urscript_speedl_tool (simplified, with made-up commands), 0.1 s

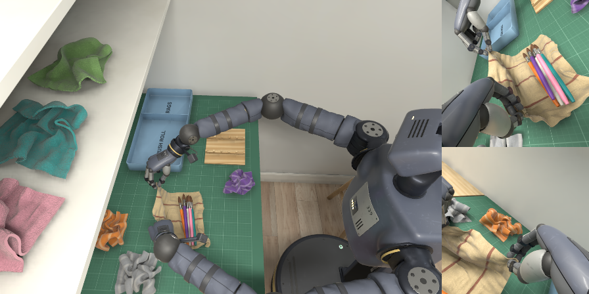R -227 960 604, -16 94 -30, -91 -26 -32, 0, tips 16 42 123, 23 55 125, 6 55 124, -10 42 58, -22 41 52. L -176 1006 411, -12 99 -3, 26 0 -96, 0, tips 16 -42 122, 23 -57 124, 6 -57 123, -10 -43 56, -22 -42 51. Base. Camera 1840, 0 78 63, 100 0 0

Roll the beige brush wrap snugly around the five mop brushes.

right: speedl(in_tool([-0.021, 0.004, 0.017, -0.04, -0.08, 0.13]), a=5)
right: rq_move(254)
right: set_thumb([0.000, 0.000, 0.000])
right: set_index([0.000, 0.000, 0.000])
right: set_middle([0.000, 0.000, 0.000])
right: set_ring([0.000, 0.000, 0.000])
right: set_little([0.000, 0.000, 0.000])
left: speedl(in_tool([-0.016, 0.037, -0.018, 0.00, 0.00, 0.00]), a=5)
left: rq_move(255)
left: set_thumb([0.000, 0.000, 0.000])
left: set_index([0.000, 0.000, 0.000])
left: set_middle([0.000, 0.000, 0.000])
left: set_ring([0.000, 0.000, 0.000])
left: set_little([0.000, 0.000, 0.000])
set_base([0.000, 0.000, 0.00])
